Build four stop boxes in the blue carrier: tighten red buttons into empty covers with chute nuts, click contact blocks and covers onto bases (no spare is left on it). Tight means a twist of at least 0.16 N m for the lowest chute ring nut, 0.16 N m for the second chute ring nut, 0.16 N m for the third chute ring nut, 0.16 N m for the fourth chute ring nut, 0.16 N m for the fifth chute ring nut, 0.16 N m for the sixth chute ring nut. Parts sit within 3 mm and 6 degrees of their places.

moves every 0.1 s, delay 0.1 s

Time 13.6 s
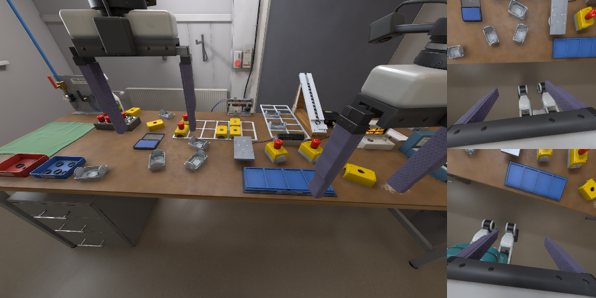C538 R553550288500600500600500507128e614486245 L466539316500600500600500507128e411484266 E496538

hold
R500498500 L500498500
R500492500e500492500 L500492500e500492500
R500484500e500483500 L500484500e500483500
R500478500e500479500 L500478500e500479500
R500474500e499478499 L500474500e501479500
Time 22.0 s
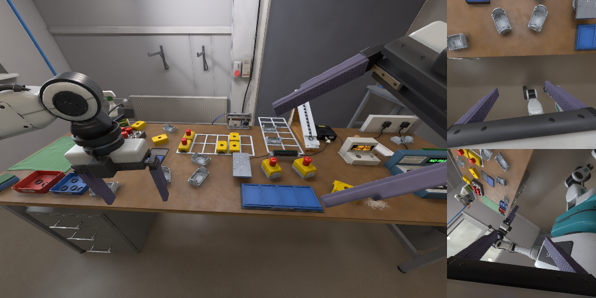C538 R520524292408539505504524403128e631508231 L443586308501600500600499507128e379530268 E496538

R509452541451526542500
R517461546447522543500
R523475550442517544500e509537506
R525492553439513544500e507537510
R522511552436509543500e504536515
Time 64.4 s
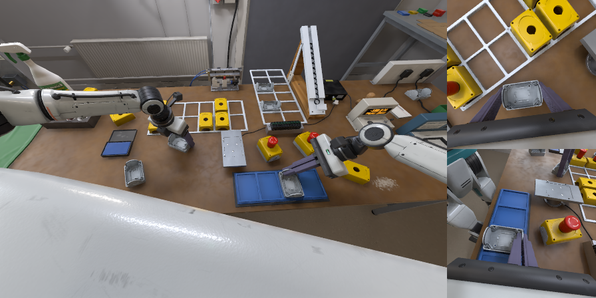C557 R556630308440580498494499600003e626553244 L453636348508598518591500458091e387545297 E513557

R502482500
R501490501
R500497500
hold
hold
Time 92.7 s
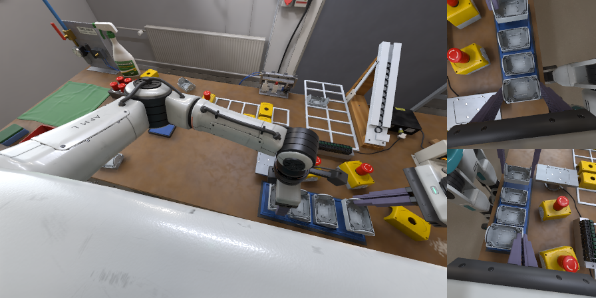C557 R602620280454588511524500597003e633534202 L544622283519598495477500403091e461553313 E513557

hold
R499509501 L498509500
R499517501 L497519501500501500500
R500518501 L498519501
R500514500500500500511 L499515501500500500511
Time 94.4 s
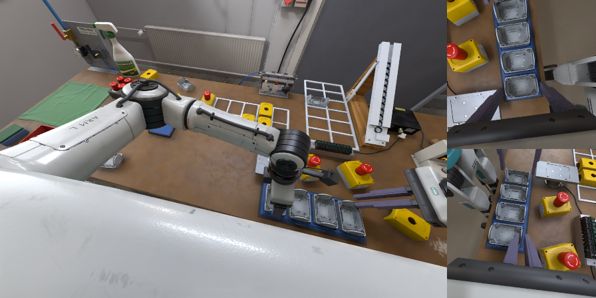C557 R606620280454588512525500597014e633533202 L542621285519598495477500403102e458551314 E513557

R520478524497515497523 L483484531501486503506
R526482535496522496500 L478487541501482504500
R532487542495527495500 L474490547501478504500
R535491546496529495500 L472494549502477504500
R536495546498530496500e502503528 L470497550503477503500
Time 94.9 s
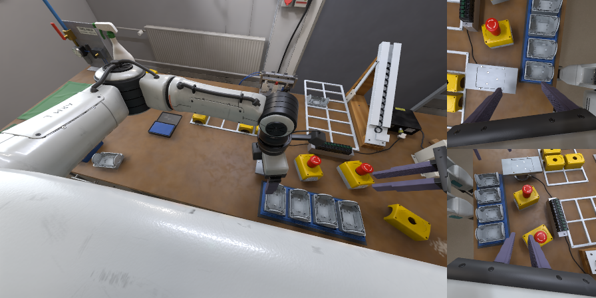C557 R620610298467592521560503580037e634536212 L530613305514599503510501401108e446546317 E513557

R536495547500531496500e501500528 L469499549503477503500
R537494546500532496500 L468501548503477502500
R538493545501532497500 L468502547504477502500e476496500
R537492545503531498500 L467501546504478502500e479493500
R538492545505531499500 L465500546505478501500
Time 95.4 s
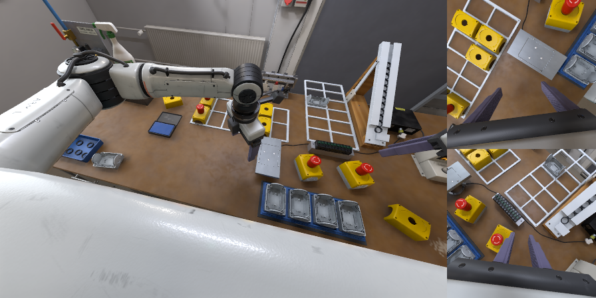C557 R640606323488594533595500532037e633536229 L512613332506599513552508415108e432543318 E513557

R538494545505531499500 L464501545505478500500
R536503542506529499500 L464500544505478500500
R533513538506525499500 L463500543505478500500
R523520528505516499500e489507529 L462499542505478499500
R511521518503507499500 L461499542506479498500
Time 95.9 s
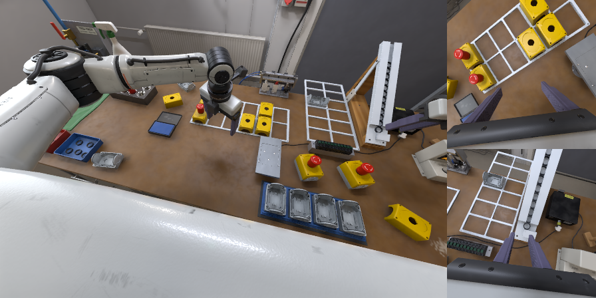C557 R659607346508590543598501481037e627539248 L492613356499597523583514445108e421542316 E513557

R505513508 L459498541507479498500e483496496
L458498539506479498500
L458497539507479498500
L458498537507479498500
L457500536507480497500
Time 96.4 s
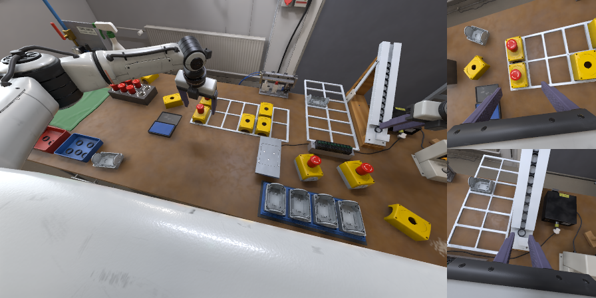C557 R660612349510589544597500477037e626541250 L468612379491594532598514485108e413542314 E513557

L455501536508480496500
L455504535509480496500e490501496
L455507533509480496500
L457510531508482496500
L460514528507484496500
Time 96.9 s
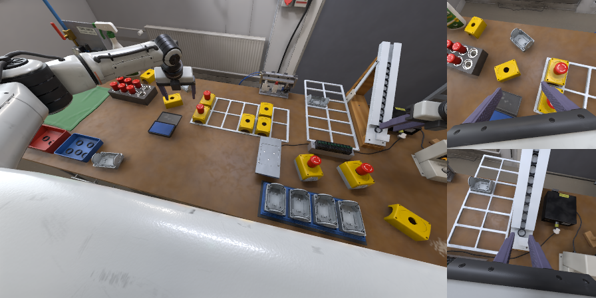C557 R661612349510589544597500477037e626541250 L443614398484590541597506525108e408545311 E513557

L473518522505490497500
L487519515503496499500
L496512508
hold
hold
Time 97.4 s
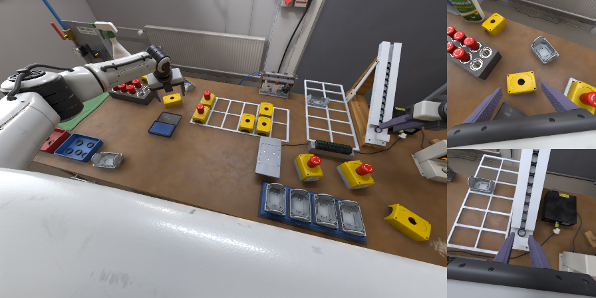C557 R661612349510589544597500477037e626541250 L432622407482588544593500538108e411549312 E513557

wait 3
L501500500
hold
L501500501
hold
hold
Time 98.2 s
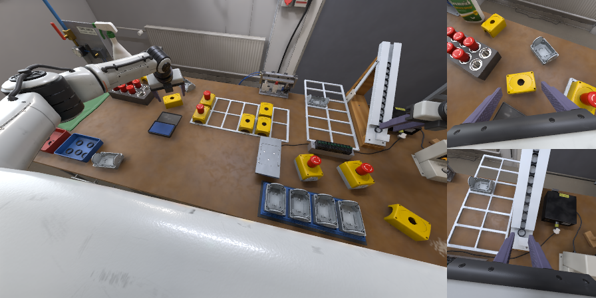C557 R661612349510589544597500477037e626541250 L433622407482588544593500538108e411549312 E513557

hold
R501505503500501500500 L497505504
R502511506500502500500 L495511509
R502517509 L495517511
R502519509 L496519510
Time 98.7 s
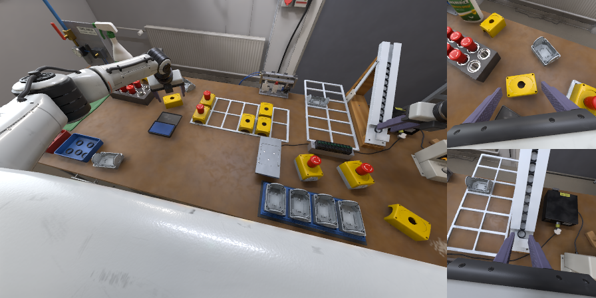C557 R661616351511589544597500476037e623543254 L431626410482588544593500538108e416551313 E513557

R502516508 L497516508501501500500
R502511506 L498511506
R501505503
hold
L499500500
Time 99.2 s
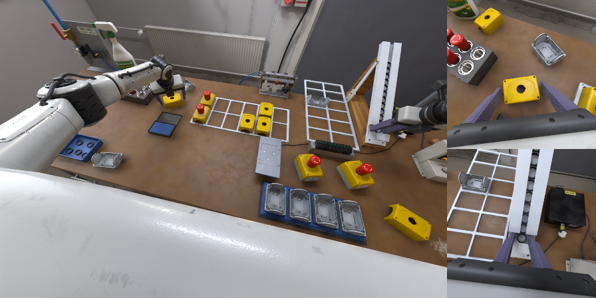C557 R662622354511589544597500476037e619546259 L430632413482588545593500537108e420554313 E513557

R500500500500500500478 L499500500500500500473
R500500500
hold
hold
hold
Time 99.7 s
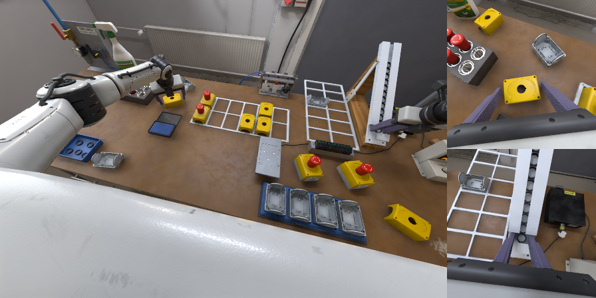C557 R662622354511589544597500476026e619546259 L430632413482588545593500537108e420554313 E513557

hold
hold
hold
hold
hold
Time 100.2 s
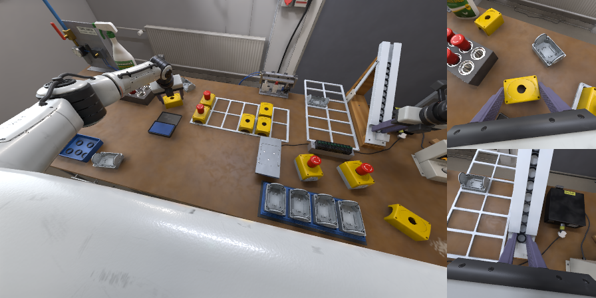C557 R662622354511589544597500476025e620546259 L430632413482588545593500537089e420554313 E513557

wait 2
R499492496
R498483493
R495480499502497497500
R490481511505492493500
R484480528508486487500
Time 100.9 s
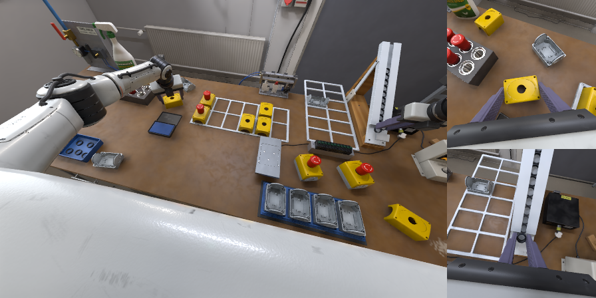C557 R659614354513587548598495481025e624543253 L430632413482588545593500537089e420554313 E513557

R479477542511481481500
R474475547512480477500
R473473545512480475500e496494508
R473470542512481474500
R471467538511483473500
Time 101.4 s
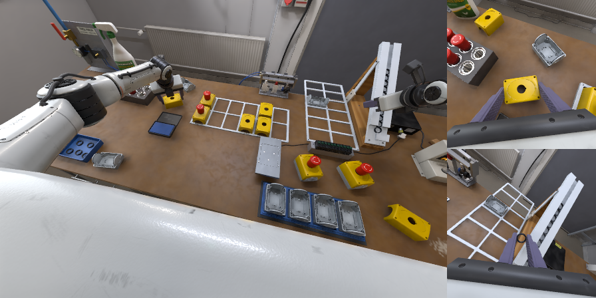C557 R646600378525565572588454512025e622541256 L430632413482588545593500537089e420554313 E513557

R470467534510485472500
R469465531510486470500
R469463526510488469500
R468462522509490468500 L500498500
R467462518509492467500 L500489500
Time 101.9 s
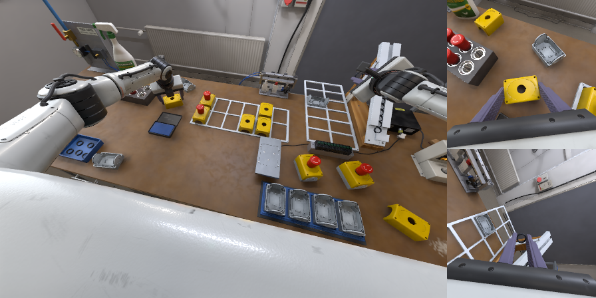C557 R628580394533534588544412517025e618543262 L430632412482588545593500537089e420554313 E513557

R466461514509494467500 L500479500
R465461508508496467500e491500511 L501474498
R463462504508498466500e490497513 L503473495499502500500e486486499
R461461500508500466500 L507471486498506500500e477482496
R460463496508501467500 L513467475497509500500
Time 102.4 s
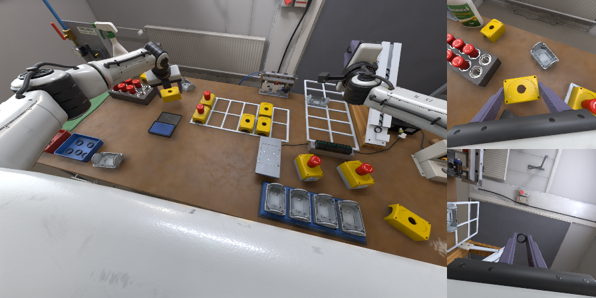C557 R607558398537497593481402504025e613542269 L432617409484588545594500533089e411546312 E513557

R459464492508504467500 L516464467497511500500
R459465488508506467500 L518461464496513500500
R457467483508508467500 L519461463496514499500
R457469479508510468500e482495516 L520460463496514499500
R456471475508512469500 L520460463497514500500
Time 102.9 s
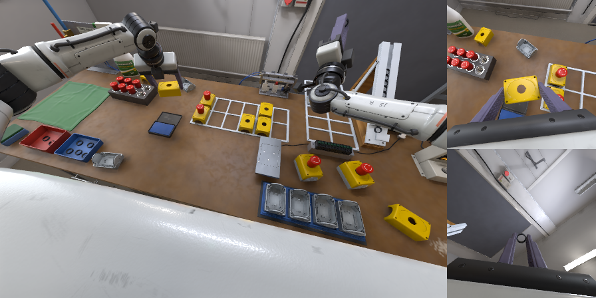C557 R583539390534460585426433498025e604541277 L442596390495590543600501509089e395538305 E513557

R456473472509514470500 L519461463497514500500e484482490
R456477469509515472500 L519460463497514499500
R457479466509516473500 L519459463498514499500
R457481463510518475500 L519459463498514499500
R457484461510519476500e480513509 L519459463498514500500
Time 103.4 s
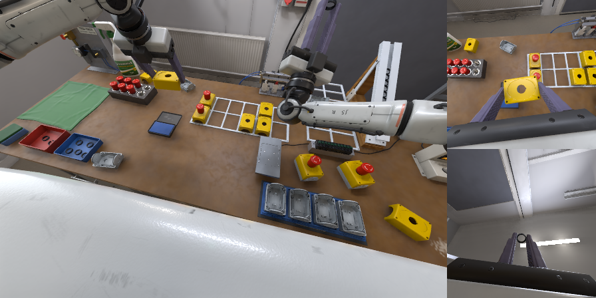C557 R559526371527430566404479517025e593539284 L452573370507591540598500482089e388529300 E513557

R458488460510520478500e486525503 L519459463499514500500
R460491458511520479500e488529500 L519459463499514499500
R460493456511521480500e488531498 L519459463499514499500
R461496455511521482500e487533496 L519459463499514499500
R462499454512521484500e486536494 L519459463500514499500
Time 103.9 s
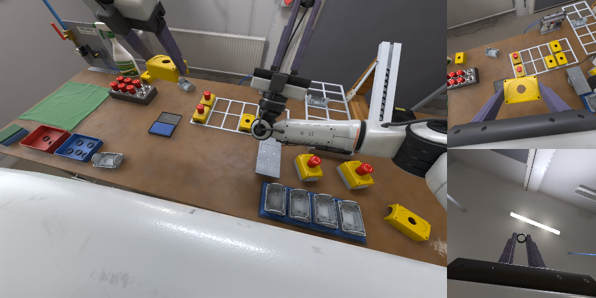C557 R536522347518411542415508553025e586556284 L462551349518591537590500457089e388521298 E513557

R463501454512522485500e485537491 L519458463500514498500
R463504453512523487500e484538488 L519457464500513498500
R464506452513523488500e483538485 L519457464501513499500
R465508453513523489500e484530487 L518458463501514499500
R466508454512522490500e486518492 L518458463501514498500e510474498
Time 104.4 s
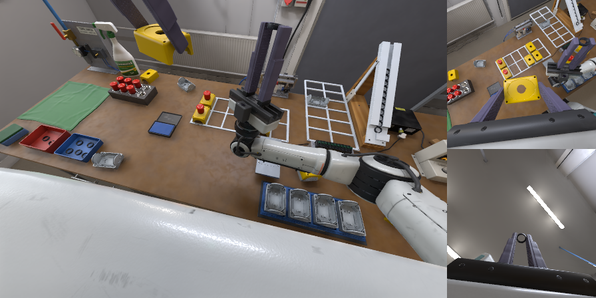C557 R516524320508401514448508585025e576575278 L472527329528590533576499436089e392510299 E513557

R469508460511519491500e489516492 L519458464502513498500e510470495
R476507469509515493500e492514492 L522461465502512498500e515472497
R487504483505509496500 L532476470501509499500
L542492477501506499500
L547504484
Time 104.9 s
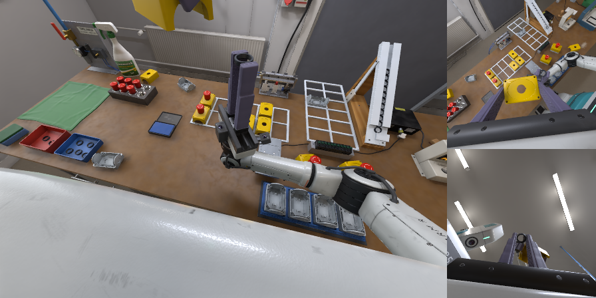C557 R506526306501400500470500595025e573580275 L488512311536588529563500422089e403496300 E513557

L545510488
L539511491
L531510493e521493504
L518505496
L505501499
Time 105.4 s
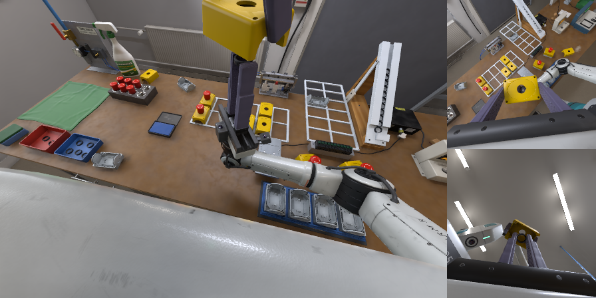C557 R506526306500400500469500595025e573580275 L507517307537588529562500422089e417491303 E513557

hold
hold
hold
hold
hold
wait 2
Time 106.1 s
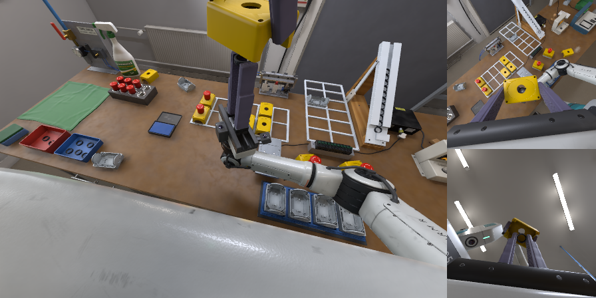C557 R506526306500400500469500595025e573580275 L507517307537588529562500422089e417492303 E513557

L498509499
L497518499
L498520499
L500519499
L500518500
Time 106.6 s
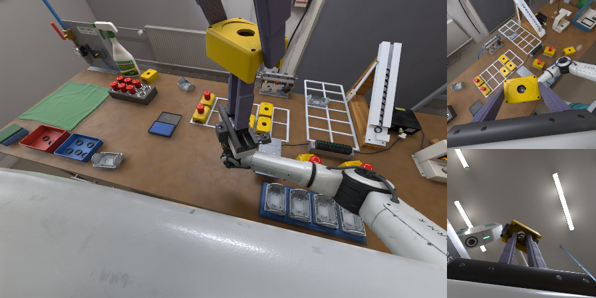C557 R506526306500400500469500595025e573580275 L506525306537588529562500422089e415496305 E513557

L499516500500500500514
L500509500
hold
hold
hold
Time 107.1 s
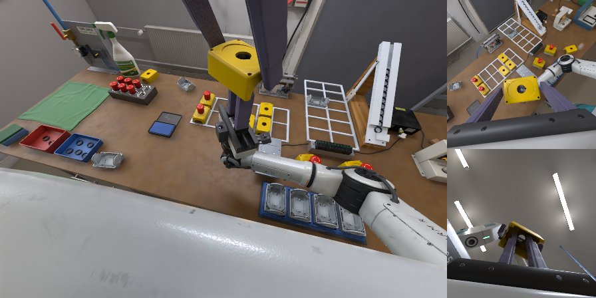C557 R506526306500400500469500595025e573580275 L506529306537588530562500422103e414498306 E513557

hold
L498489499
L497478498
L497473497
L497474498
L496474501500499500500
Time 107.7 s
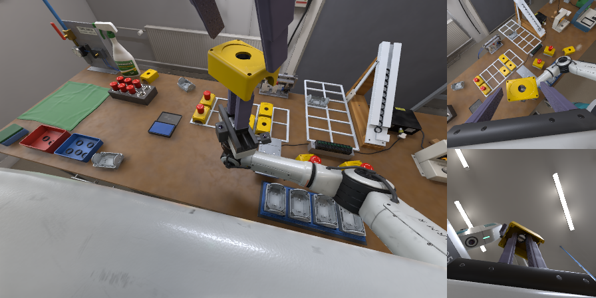C557 R506526306500400500469500595025e573580275 L505520305537588529562500422103e415493304 E513557

L493476505500498500500e500488492
L486481516500494501500
L479487529500489502460
L473499540500486503460e485499493
L469510546501484503460e479502492
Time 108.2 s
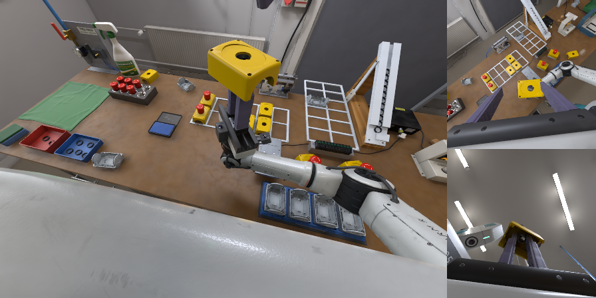C557 R506526306500400500469500595025e573580275 L497510315532589533571501430103e412490300 E513557

L467519545501484502500e479511497
L467526543501485502460e480517500
L467531540502486502479
L468533537503486502500
L468533537502487501500
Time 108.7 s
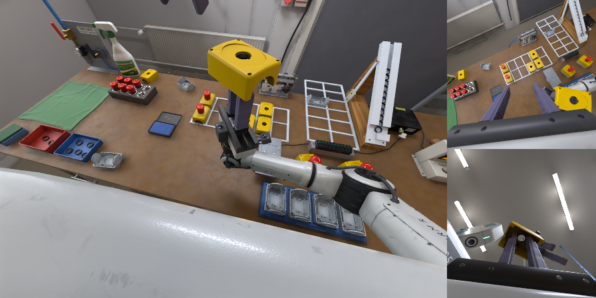C557 R506526306500400500469500595025e573580275 L479523339517589542588505453057e400499299 E513557

L467532537502487501500
L465532536503487501500
L464531534503487501500e483517495
L463530534503487501500e484515494
L463529534504487501500
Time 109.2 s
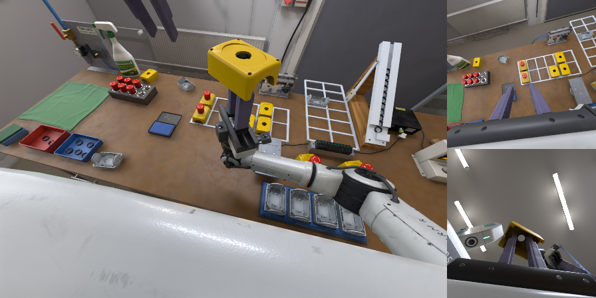C557 R506526306500400500469500595025e573580275 L459541359504588548597508477042e391509298 E513557

L462530533504487501500
L461529533504488500500
L459528532504488500500
L458528531505488500500
L458527530505488500500
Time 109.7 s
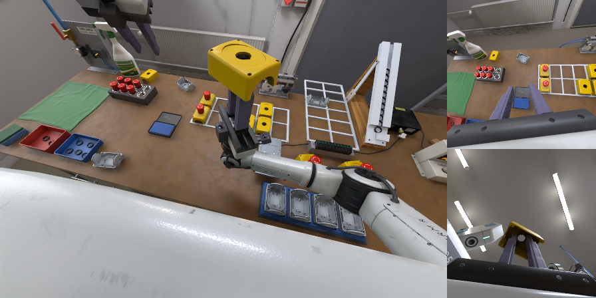C557 R506526306500400500469500595025e573580275 L437558377491584553600509501042e385519295 E513557

L457527529505487500500
L457527529506488500500
L457528528506489500500
L457530525506489499500
L458532523506489499500e497510498
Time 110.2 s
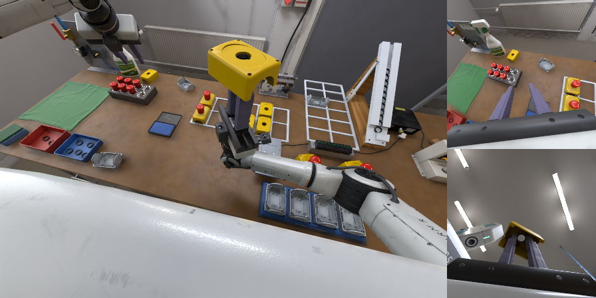C557 R506526306500400500469500595025e573580275 L413573393479579558597508525042e382527293 E513557

L460535521506490500500e499510500
L462538520506491500500e501513502
L464541518506491499500e502514503
L466542517505492499500
L468542516505493499500
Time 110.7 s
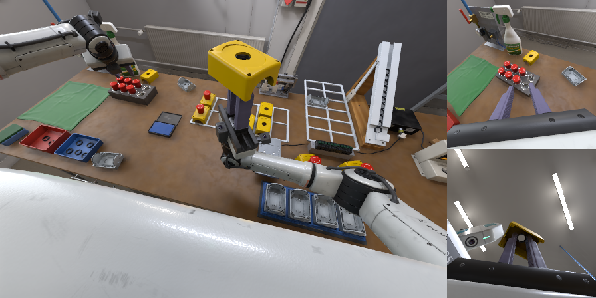C557 R506526306500400500469500595025e573580275 L390594403468573560590504543042e383534295 E513557

L471540515505493499500
L479532516
L488523515502499500500
L496511509
L500503504
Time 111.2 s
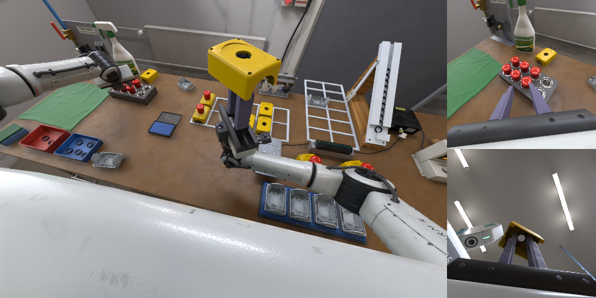C557 R506526306500400500469500595025e573580275 L378612411464570562587501550042e389542299 E513557

hold
hold
hold
hold
L501499500
L501499501
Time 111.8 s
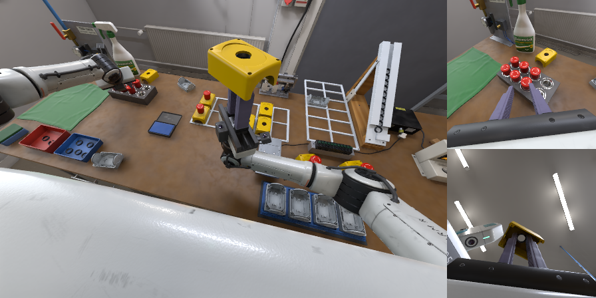C557 R506526306500400500469500595025e573580275 L378612412464570562587500550042e389542300 E513557

hold
hold
hold
L503505510
L504510520
L500514520
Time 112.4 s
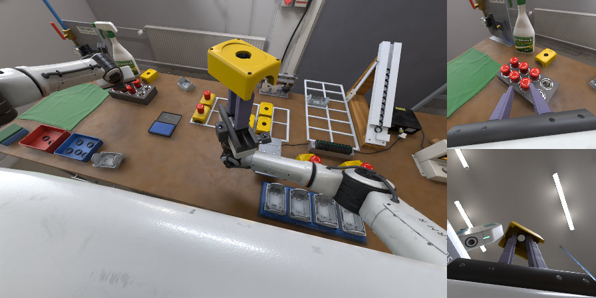C557 R506526306500400500469500595025e573580275 L379614415464570562587500550042e395544304 E513557

L495515515
L494513510
L495508508
L497504504
hold
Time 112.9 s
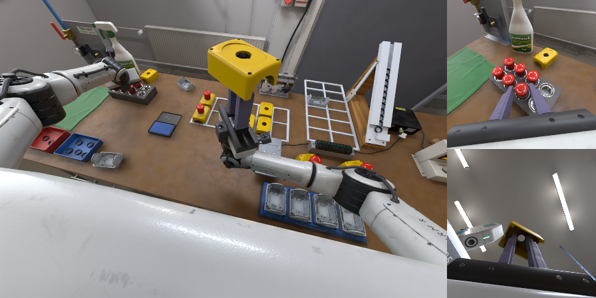C557 R506526306500400500469500595025e573580275 L377620422464570562587500550042e405549309 E513557

hold
L500500500500500500483
hold
hold
hold
hold
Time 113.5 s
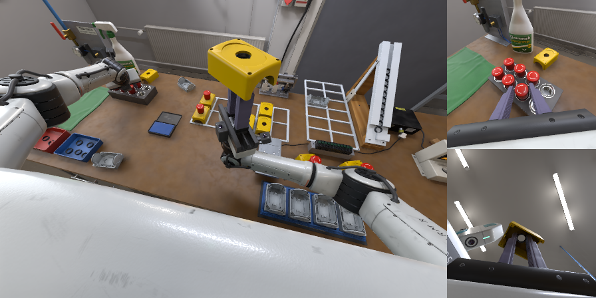C557 R506526306500400500469500595025e573580275 L377620422464570562587500550036e405550309 E513557

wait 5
L499500500
hold
hold
hold
L500491500
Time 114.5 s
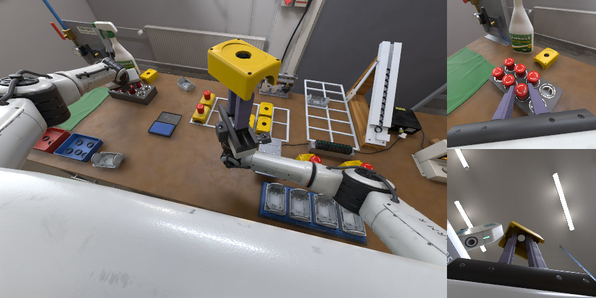C557 R506526306500400500469500595025e573580275 L376620422464570562587500550036e405550309 E513557

L500481500
L500477499
L503478497e488483497
L509478493499503499500
L516478486498506499500
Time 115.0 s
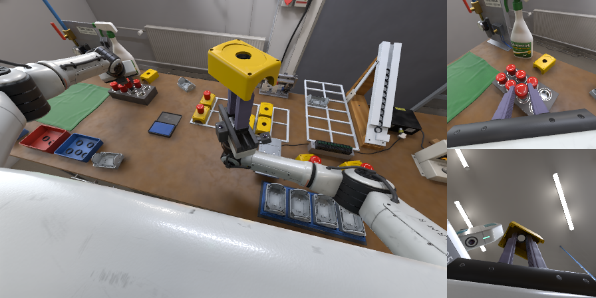C557 R506527306500400500469500595025e573580275 L379609420465570562588500548036e397542306 E513557

L526475478496510499500
L534472471495513499500
L538470467495514499500
L538470467495514499500
R500500500 L538470467496515499500
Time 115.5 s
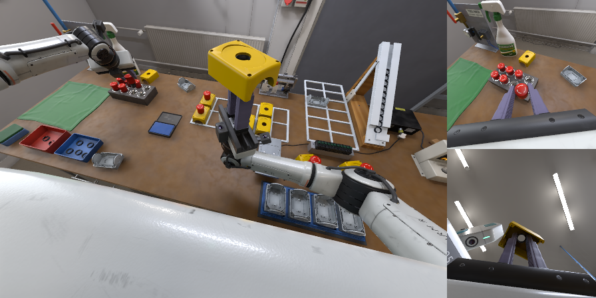C557 R506527306500400500469500595025e573580275 L397593405481575563596502527036e382533293 E513557

L538470467496515499500
L537469466496514499500
L537469466497514499500e490488485
L537468467498514499500e490490485
L537468466498514499500
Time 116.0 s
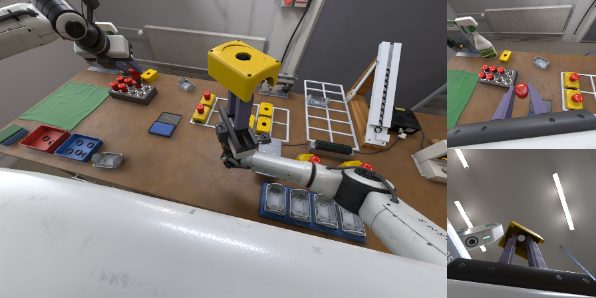C557 R506527306500400500469500595025e573580275 L417576386499578563600502500036e374528283 E513557

L536469466497514499500
L536468466498514499500
L536466466499514499500
L535466465499514499500
L535466465499514498500
